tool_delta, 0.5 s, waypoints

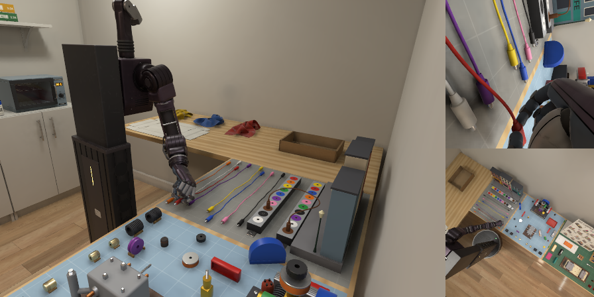R -126 460 742, -34 80 -50, 83 0 -55, 2, tips 15 29 90, 16 49 92, 6 37 53, -9 36 48, -18 35 44. Base. Camera 490, 1 35 94, 100 -3 0

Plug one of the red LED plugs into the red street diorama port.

R516558409510535522498t501508497i500492496m500500500r500501499l500501499 B500500500
